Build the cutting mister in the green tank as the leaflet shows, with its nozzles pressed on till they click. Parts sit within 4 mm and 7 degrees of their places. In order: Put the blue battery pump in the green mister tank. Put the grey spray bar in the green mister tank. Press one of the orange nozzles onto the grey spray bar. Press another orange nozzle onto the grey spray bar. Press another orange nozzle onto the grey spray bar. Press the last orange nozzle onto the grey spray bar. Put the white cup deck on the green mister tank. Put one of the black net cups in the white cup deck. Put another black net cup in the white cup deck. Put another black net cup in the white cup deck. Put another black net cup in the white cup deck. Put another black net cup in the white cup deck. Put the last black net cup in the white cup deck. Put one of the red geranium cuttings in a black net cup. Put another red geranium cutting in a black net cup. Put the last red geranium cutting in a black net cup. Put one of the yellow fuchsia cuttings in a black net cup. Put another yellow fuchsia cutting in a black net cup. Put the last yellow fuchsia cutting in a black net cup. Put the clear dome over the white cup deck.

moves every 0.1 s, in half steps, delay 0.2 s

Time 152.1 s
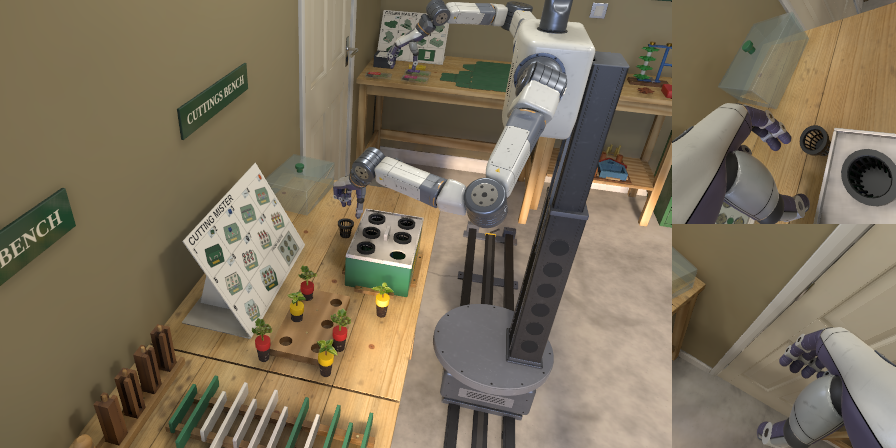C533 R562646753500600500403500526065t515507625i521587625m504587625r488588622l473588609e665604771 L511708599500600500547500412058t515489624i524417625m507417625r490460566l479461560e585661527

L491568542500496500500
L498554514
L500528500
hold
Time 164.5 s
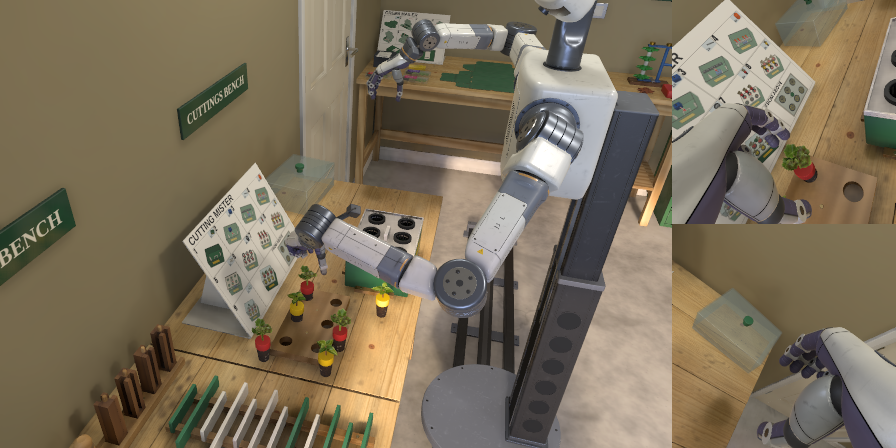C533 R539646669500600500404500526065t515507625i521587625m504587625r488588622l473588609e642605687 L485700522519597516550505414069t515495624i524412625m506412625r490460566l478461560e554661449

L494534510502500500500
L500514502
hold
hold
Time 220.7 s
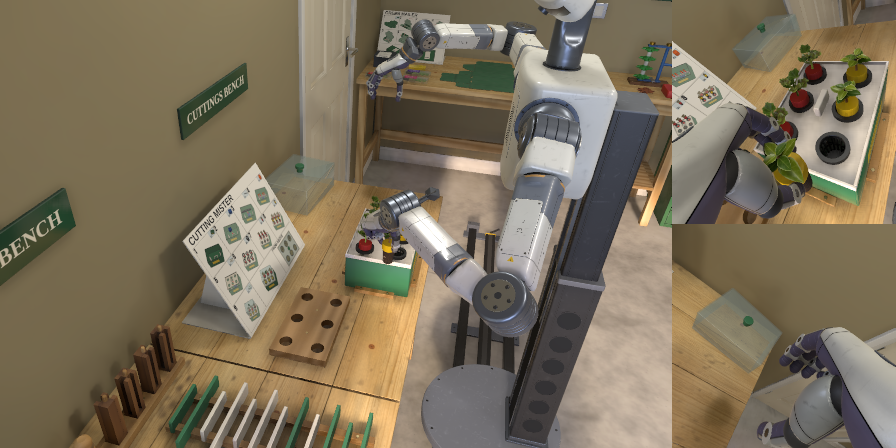C533 R539646669500600500404500526065t515507625i521587625m504587625r488588622l473588609e642604687 L537694538520597517550505414029t515477625i524434626m506433625r490458556l478459551e573660434

L523530542
L510530516
L504514502
hold
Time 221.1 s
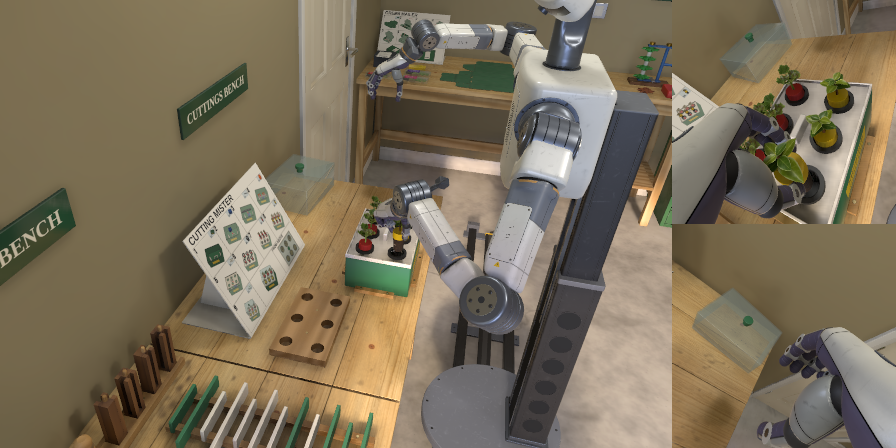C533 R539647669500600500404500526065t515507625i521587625m504587625r488588622l473588609e642604687 L542697548520597517550505414029t515477625i524434626m506433625r490458556l478459551e573668443

hold
hold
L502494500504500508500
L502490500506500514500
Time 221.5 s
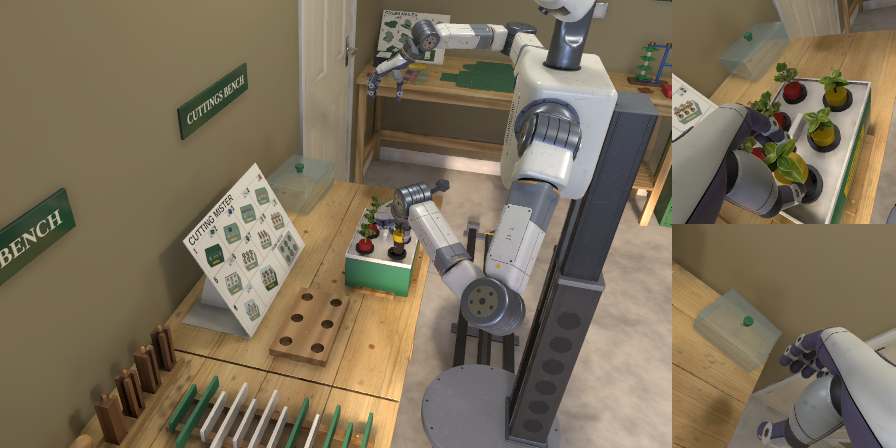C533 R539646669500600500404500526065t515507625i521587625m504587625r488588622l473588609e642604687 L542697548520596517550505414029t515477625i524434626m506433625r490458556l478459551e574668443

L502494498506500512500
L500504498
L500526500
L500546502
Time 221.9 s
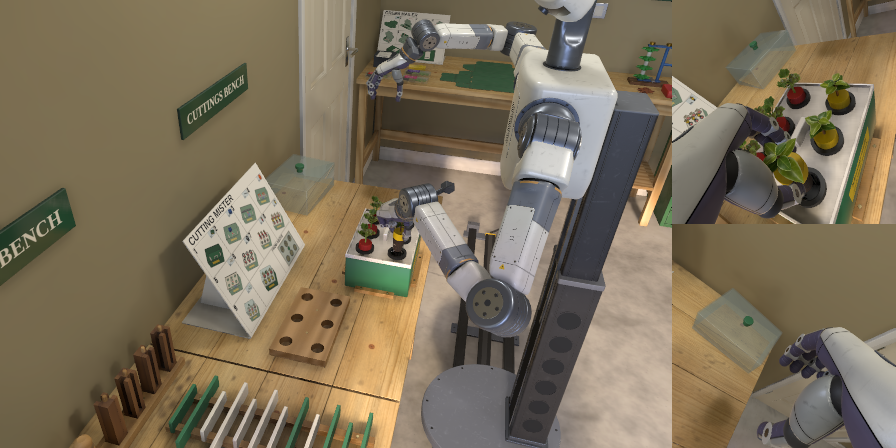C533 R539646669500600500404500526065t515507625i521587625m504587625r488588622l473588609e642604687 L543697548513597520550511414029t515477625i524434626m506433625r490458556l478459551e576668441

L500554502
L500548498
L500534498
L500520500
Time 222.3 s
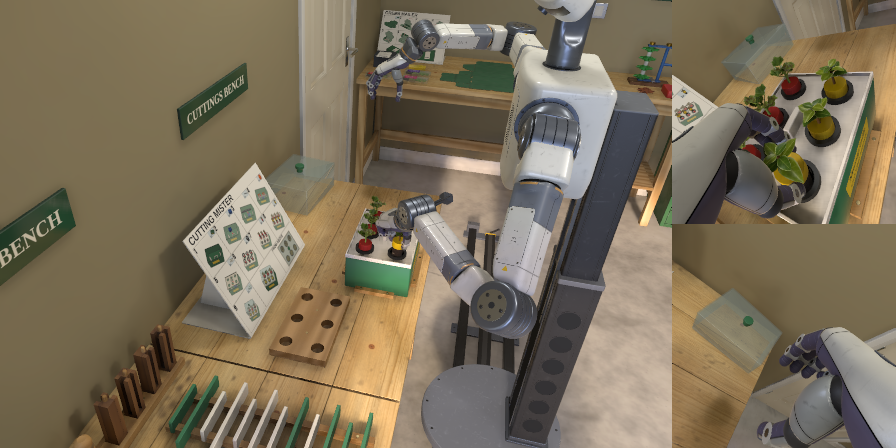C533 R539647669500600500404500526065t515507625i521587625m504587625r488588622l473588609e642604687 L542706548513597520550511414029t515477625i524434626m506433625r490458556l478459551e579669441

hold
L500502500
hold
hold
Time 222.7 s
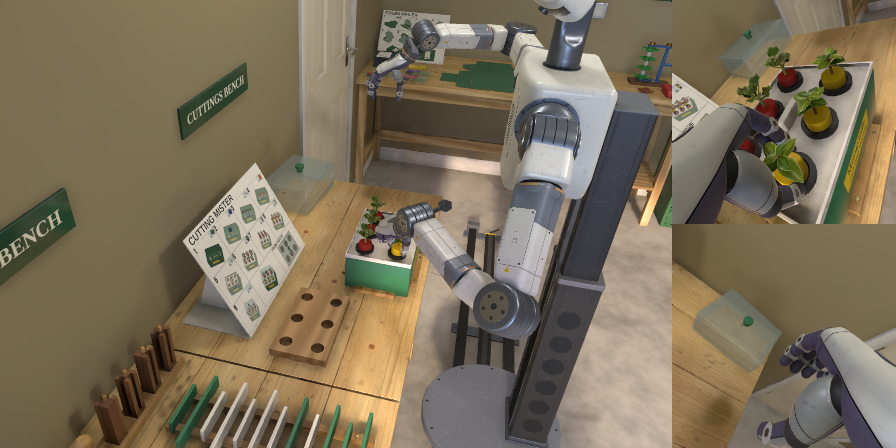C533 R539646669500600500404500526065t515507625i521587625m504587625r488588622l473588609e642604687 L542709548513597520550511414029t515477625i524434626m506433625r490458556l478459551e580670441

L500502500
L500504500t502488497i499507498m500505498r500499500
Lt501496499i500502499m500502499
Lt500501500i500499500m500499500r500501500
Lt500503500i500497500m500497500r500501500
Lt500504500i500495500m500495500
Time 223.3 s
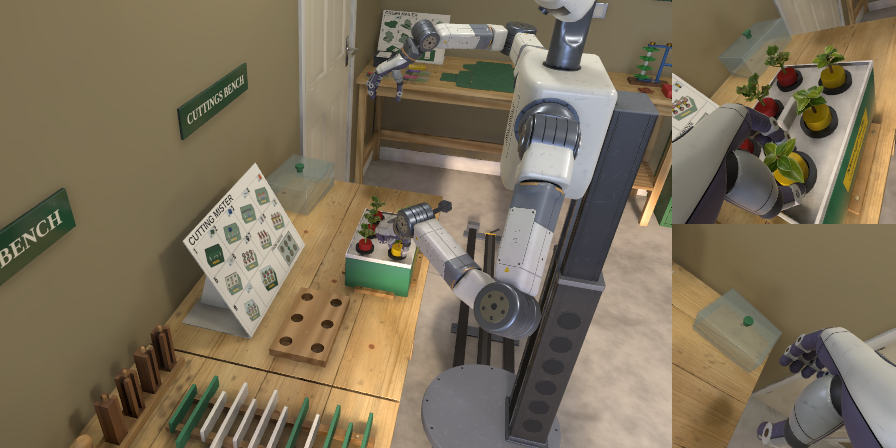C533 R539646669500600500404500526065t515507625i521587625m504587625r488588622l473588609e642604687 L542709548513597520550511414030t516478625i524433625m506433625r490457556l478459551e580670441

Lt499506500i499491500m500492500r500500503l500500503
Lt499503500i499493500r500501504l500501503
Lt499500500i500497500r500501507l501502506
Lt500503500i500496500m500495500l500501503
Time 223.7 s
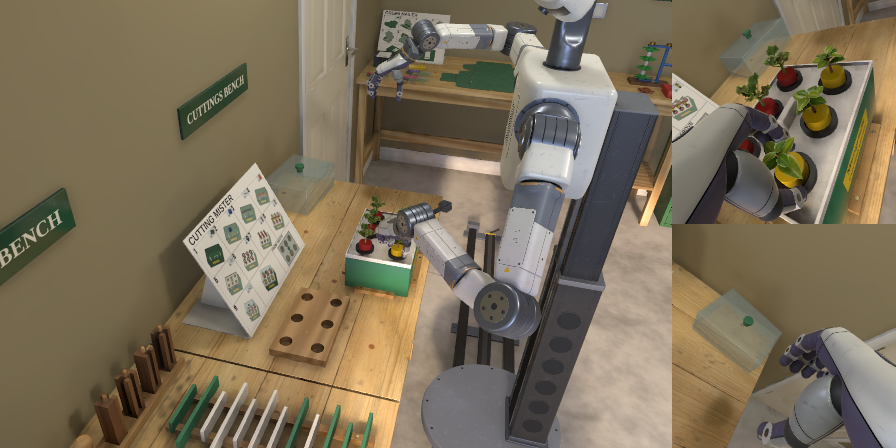C533 R539646669500600500404500526065t515507625i521587625m504587625r488588622l473588609e642604687 L543709548513597520550511414043t515483625i524425626m506426625r490458558l478459552e580670441

L500496500t500510500i500489500m500489500r500500504l500500503
L500490500l500500502
L500484500r500500502
L500484500l500500501
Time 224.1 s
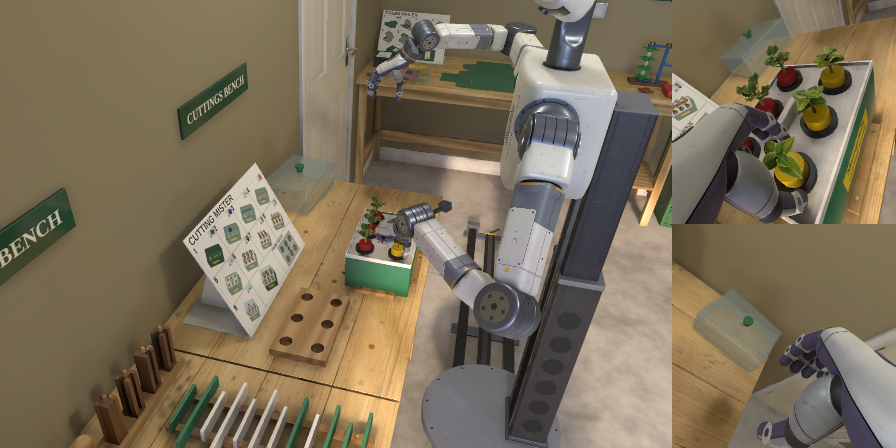C533 R539646669500600500404500526065t515507625i521587625m504587625r488588622l473588609e642604687 L543709548513597520550511414058t515490625i524416626m506416626r490459564l478460557e580670441

L500482500l501500501
L500480500
L500478500
L500472500
